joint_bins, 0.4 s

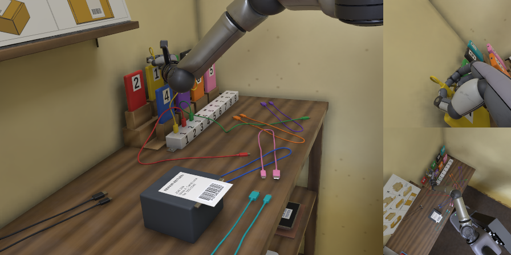R joints 85 117 47 70 -5 68 53, 12 -811 223, 27 -96 8, -96 -27 -1, 0, tips 17 30 90, 15 48 91, 5 38 53, -8 36 47. Torso joints 827. Base. Camera 599 66 419, -59 -72 -38, -75 66 -8

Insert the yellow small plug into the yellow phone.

125 126 128 127 132 126 119 2 128 128 128 128 128 128 128 128 128 128 128 128 128 128 128 128
